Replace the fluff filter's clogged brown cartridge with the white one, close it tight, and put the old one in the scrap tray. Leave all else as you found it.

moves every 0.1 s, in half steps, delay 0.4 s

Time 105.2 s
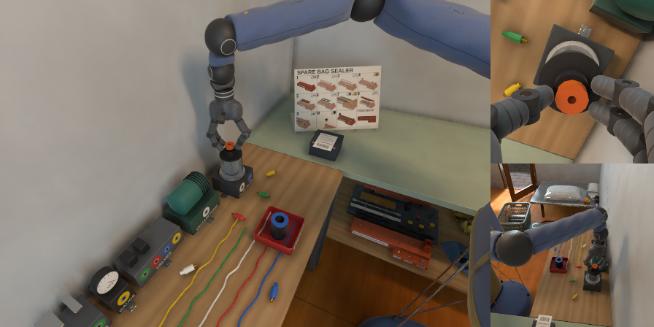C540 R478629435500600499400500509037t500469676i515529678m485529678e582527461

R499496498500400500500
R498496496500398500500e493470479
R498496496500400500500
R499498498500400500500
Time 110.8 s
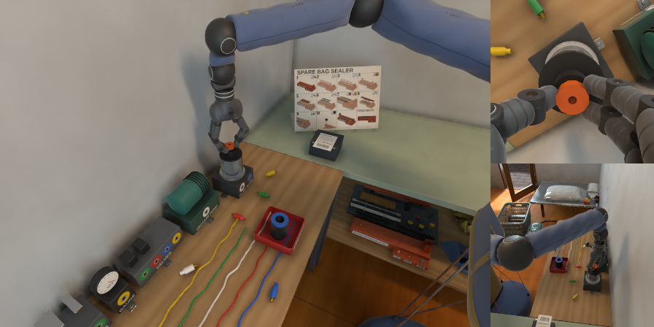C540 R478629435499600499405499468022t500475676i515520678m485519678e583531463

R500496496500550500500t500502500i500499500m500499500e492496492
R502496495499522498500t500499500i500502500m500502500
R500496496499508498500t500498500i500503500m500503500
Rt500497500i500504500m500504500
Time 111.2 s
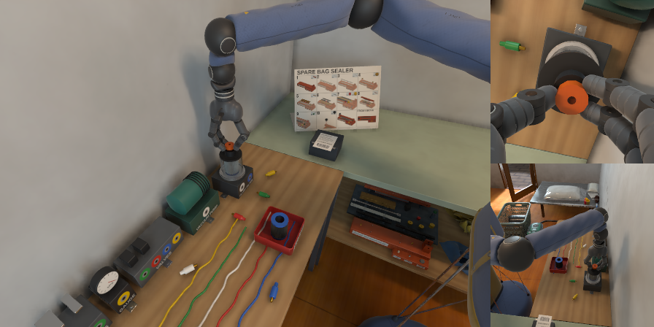C540 R478629435499600500407500537022t500474676i515520678m485519678e582532463

R501498497t500495500i500508500m500508500
Rt500495500i500507500m500508500
Rt500498500
R501496497500498500500t500501500i500501500e496496495
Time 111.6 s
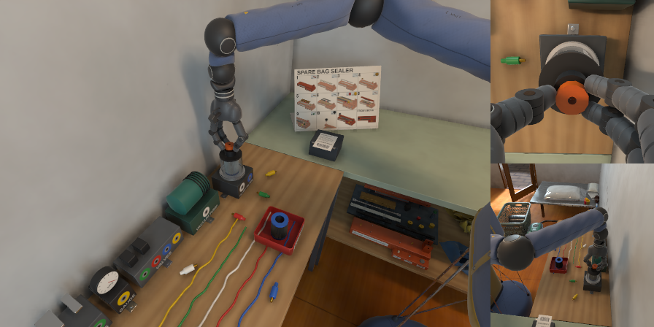C540 R478629435500600500415500552027t500472677i515522679m485521678e582531462

R501496497500466500500e497476488
R501496497501428502500
R502496499501408502500e497474488
R503498501500402500500
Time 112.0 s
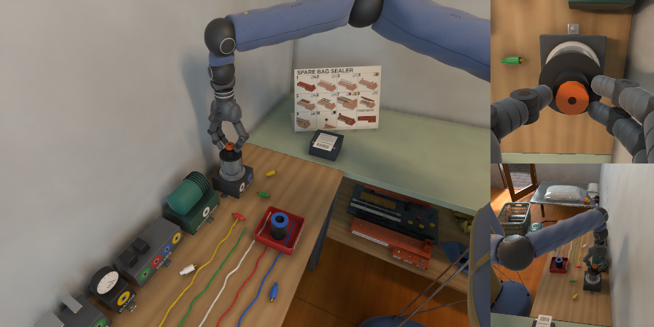C540 R478629435500600499415500552039t500468677i515529679m485529678e582531462

R500496500500402500500
R500498500500404500500e493476483
R501496497500404500500
R501496497500404500500
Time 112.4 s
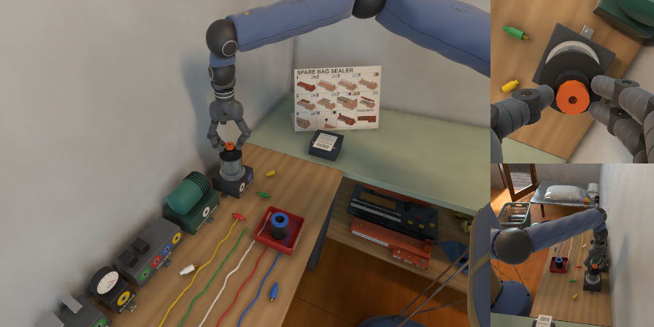C540 R478629436500600500400500501037t500469677i515529679m485529678e583524460

R499496498500402500500e494474481
R499496498500400500500
R499498498500398500500
R498498496500398500500e494472476
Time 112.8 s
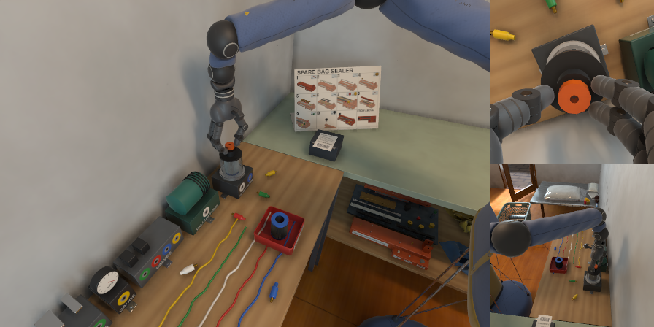C540 R478629436500600499425500434037t500469677i515529679m485529678e583518457

R499498498501398502500
R501496497501398502500e493468473
R500496496500398500500
R498496494500396500500
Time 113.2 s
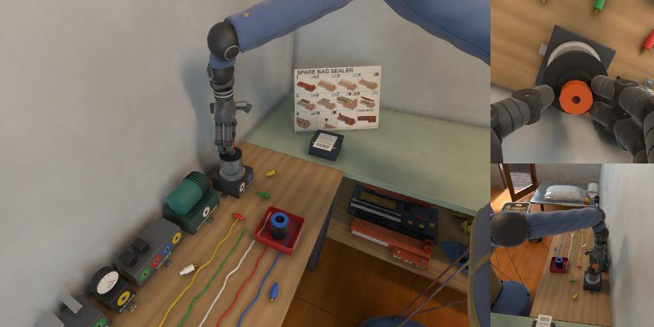C540 R478629436501600500491500400037t500469677i515529679m485529678e582511453

R500498496500394500500e490470467
R501496497500392500500
R500496496498392501500e491468463
R500496496498394501500
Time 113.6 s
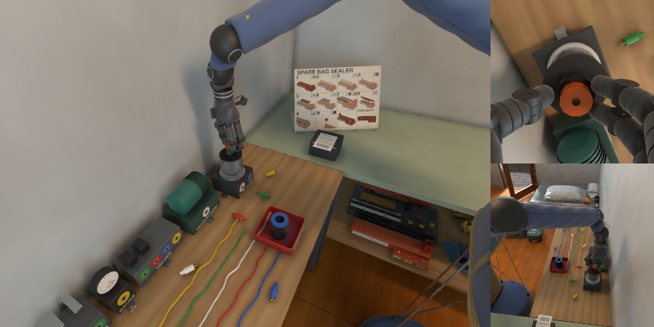C540 R477629436500600500563500423037t500469677i515529679m485529678e581503448

R502496495500392500500
R502498495500396500500
R502496495501400502500
R503496497499402503500e495490483
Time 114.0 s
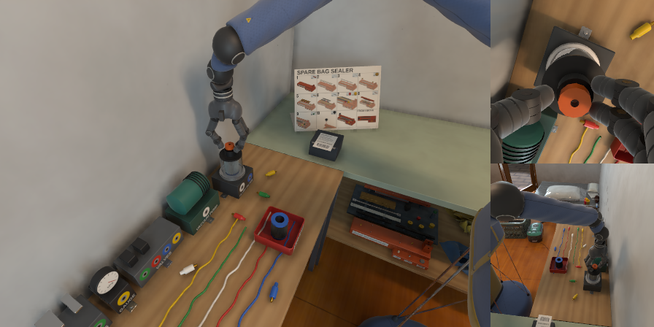C540 R477629436500600500600500493037t500469677i515529679m485529678e580495440

R503496497498406501500e497504499
R504500498500408500500t500505500i500494500m500494500e495510504
R503498497500406500500e495508504
R502496495500412500500t500505500i500494500m500494500e495508504
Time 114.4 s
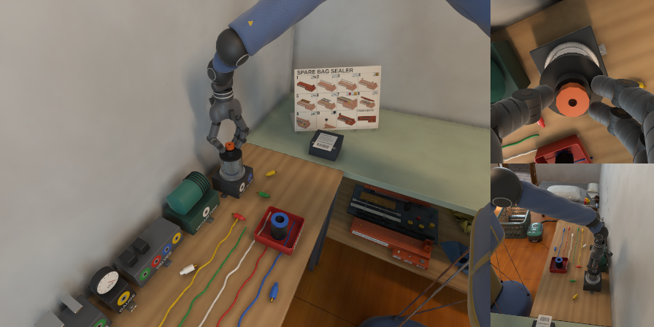C540 R477629435500600500570500572037t500469677i515529679m485529678e579487430

R503498497500436500500t500499500i500494500m500494500e496512506
R503498497500468500500i500494500m500494500
Ri500494500m500494500e494512507
R501498497500498500500i500493499m500494500
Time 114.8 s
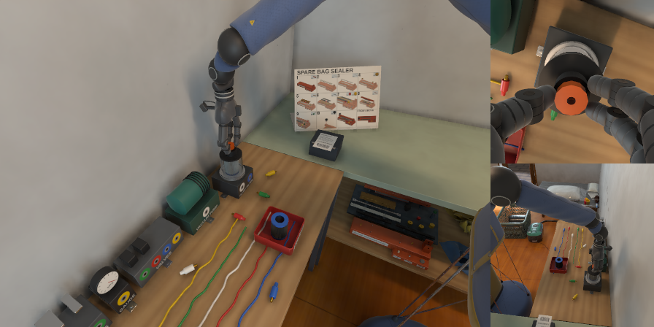C540 R478629435500600500516500599029t500472677i515524679m485525678e579487431

Rt500505499i500495498m500496499
Rt500515495i500489495m500490496
R500498494500506500500t500525490i500482492m500484492
R500498494500542500500t500525490i500480492m500482492e496532528
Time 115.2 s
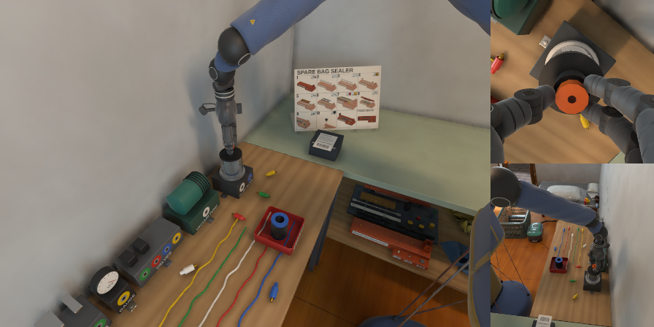C540 R478629435500600500494500600026t500471677i515521679m485520679e580487432

R498496496500584500500
R499498498500606500500t500524490i500479491m500480491
R497496497500610500500i500480492
R496496500500610500500
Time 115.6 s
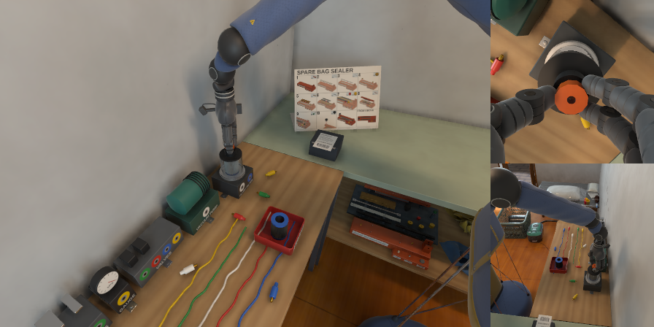C540 R478629435500600500499500600022t500473676i515519678m485518678e580488432

R496496500498612501500
R496496500498610501500
R496496502498608501500
R496496502498606501500e498542527
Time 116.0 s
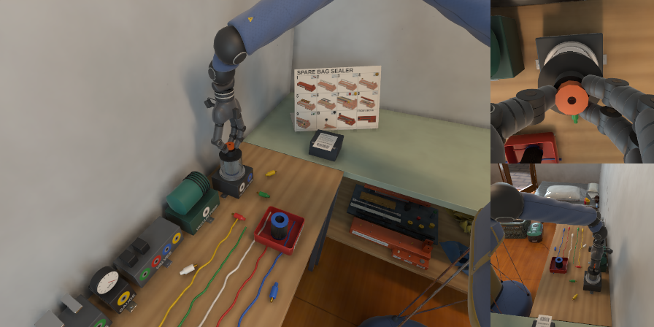C540 R478629435500600501568499574022t500474676i515519678m485518678e581495441

R497496503501606502500
R497496503501606502500
R497496503501606502500
R498496505501606502500
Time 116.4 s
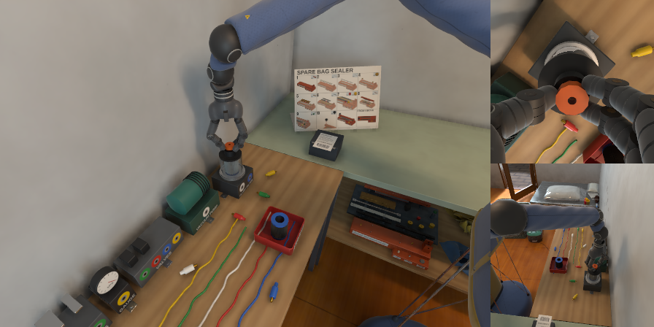C540 R478629435501600500600499502022t500474676i515519678m485519678e581505448

R498496505502604504500e503538523
R500496504502602504500
R500496504503602503500
R500496504503602501500e500534515
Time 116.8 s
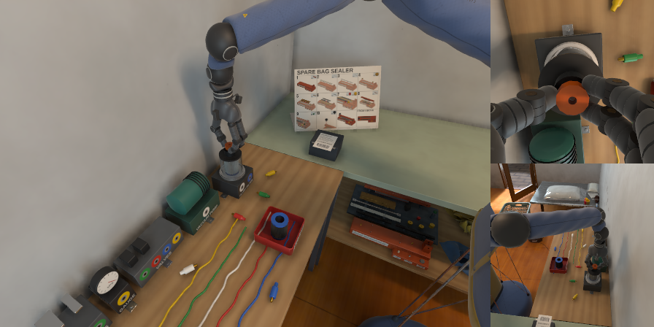C540 R478629435502600500572499431022t500475676i515519678m485519678e581513453

R502496504503602501500
R502496504503602501500
R503496503503604501500e498530510
R503496503502602499500
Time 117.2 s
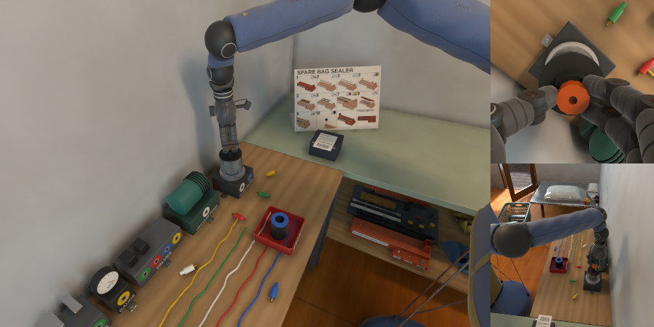C540 R478629435501600499506499400022t500475676i515520678m485519678e582520458

R503496501502596499500e496498495
R503496501502590499500e495480489
R503496501504586498500e493474483
R502496499502584499500e492458475
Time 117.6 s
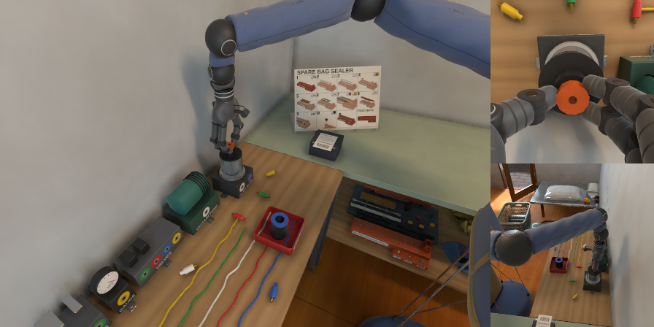C540 R478629435500600499436499423022t500475676i515520678m485519678e583526461

R502496499502578499500e493454473
R502496499501574497500e492466475
R503496501501566497500e490482482
R502496499501558497500
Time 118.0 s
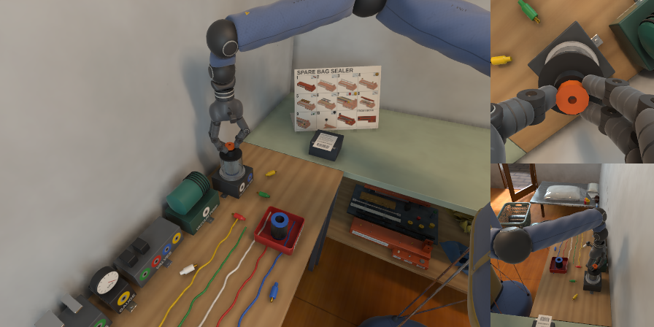C540 R478629435499600499403499478022t500474676i515519678m485519678e583524460

R502496499501552497500
R502496499501546497500e490516498
R501496497501532497500
Ri500482493
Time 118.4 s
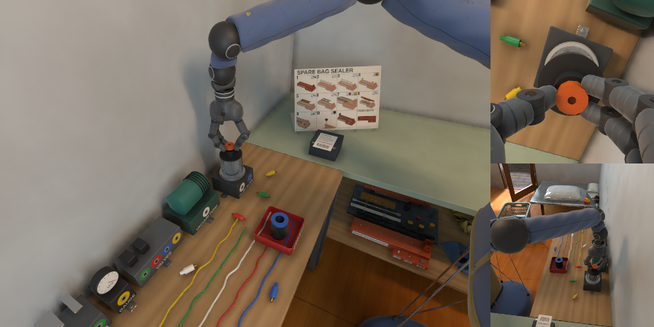C540 R478629435499600499404499527022t500474676i515518678m485519678e583515457

hold
hold
R504498498499524498500
R504498498499542498500
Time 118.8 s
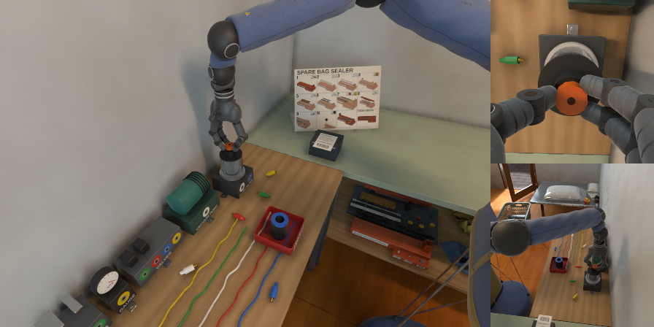C540 R478629435499600500415499552021t500474676i515517678m485519678e583517457

R504498500499538498500
R504498500499524498500i500485494m500477491
hold
hold
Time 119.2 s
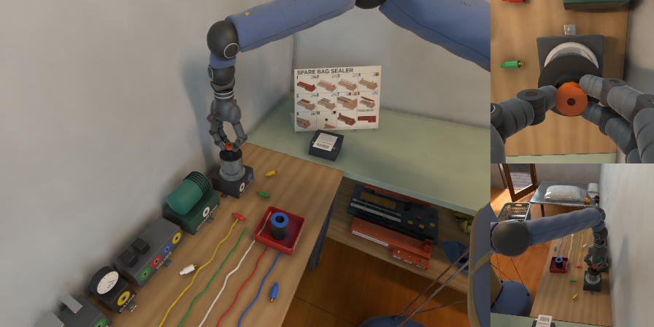C540 R477629435499600500421499561020t500475676i515516678m485520678e583518458

Rt500518493i500489495m500482493
Rt500506498i500496498m500494498
Rt500499500i500501500m500501500
R504498500t500498500i500502500m500502500
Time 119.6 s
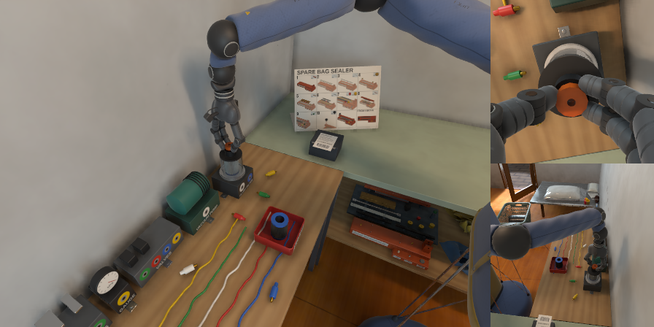C540 R477629435499600500429499570021t500475676i515516678m485521678e583520459

Rt500497500i500503500m500504500
Rt500496500i500503500m500504500
Rt500494501i500511500m500506500
Rt500497501i500512500m500505500
Rt500500501i500511500
Rt500502500i500503500
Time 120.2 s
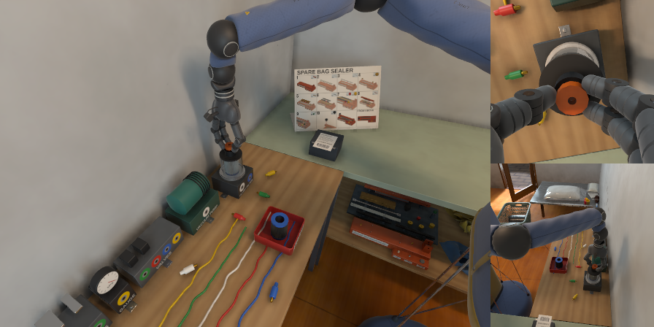C540 R478629435499600500430500571027t500472676i515519678m485523678e583520459

R501494497t500497500i500504500m500505500
R501476497t500488500i500511500m500513500e499484492
R505456496502498504500t500484500i500514500m500516500e509460490
R515450489505494511500e532458508
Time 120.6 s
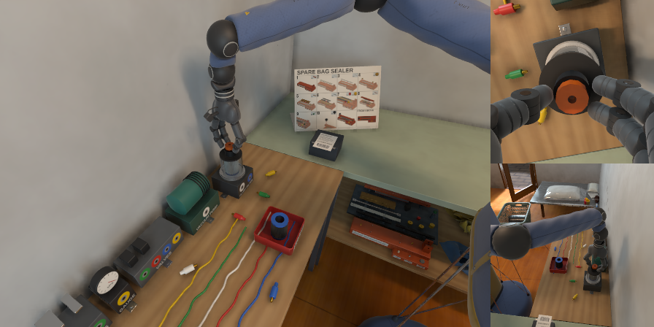C540 R478629435500600500430500572038t500469677i515531678m485529678e583520459

R529456486508488518500
R538468486510482524500
R541480485513480525500
R542486482514480527500
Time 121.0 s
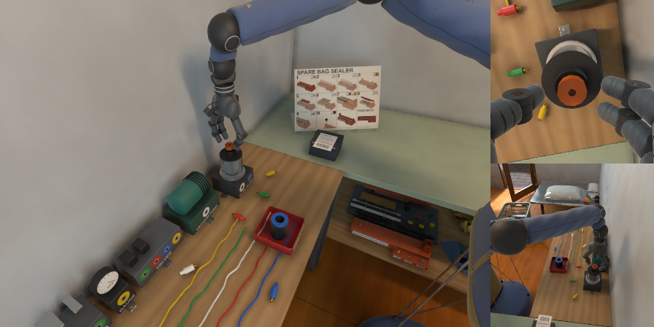C540 R478623435498600501429498571061t500457677i515542678m485541678e584515458

R541488478515480526500
R542486480515482526500e562490534
R542486480516482523500
R542486480516482523500
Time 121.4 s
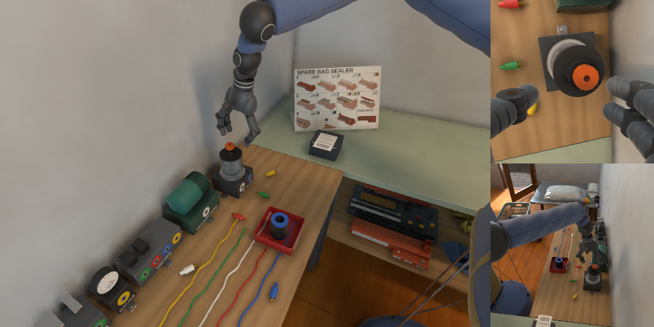C540 R486618433480598508423479560069t500453677i515545678m485545678e598509466

R540488481519482525500
R542488482519482525500
R542488482521482524500e545500520
R541488483521484524500e537500517
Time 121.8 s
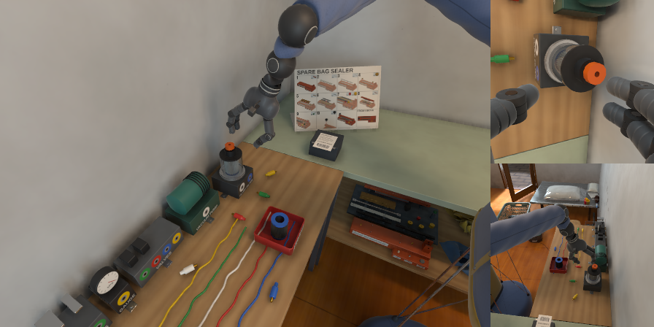C540 R495615429460590516422457545069t500453677i515545678m485545678e612506474

R538488482522486521500
R532490484519488518500
R523494488514492512500
R512494493507496506500
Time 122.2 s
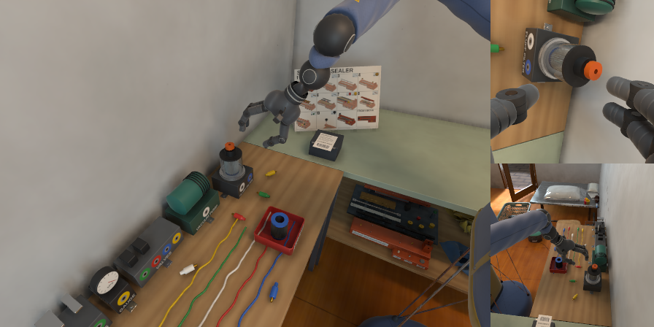C540 R503613426441578522427437526069t500453677i515545678m485545678e622505478

hold
hold
hold
hold
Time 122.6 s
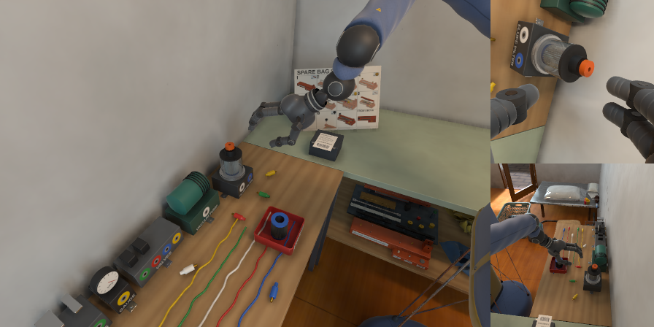C540 R509611424431567526433427513069t500453677i515545678m485545678e626505480

hold
hold
hold
hold
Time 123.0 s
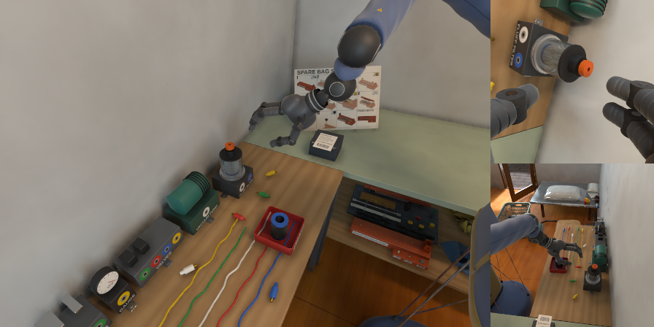C540 R509611424431567526433426512069t500453677i515545678m485545678e626505480

hold
hold
hold
hold
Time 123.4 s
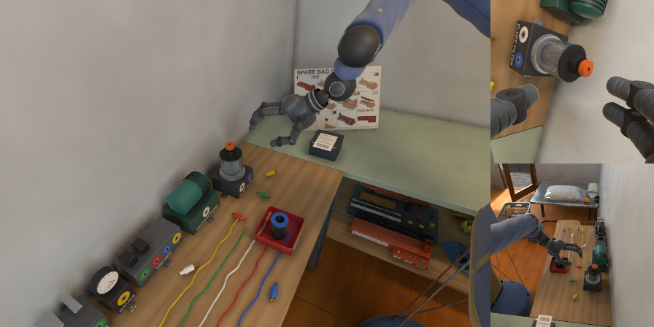C540 R509611424431567526433426513069t500453677i515545678m485545678e626505481

done
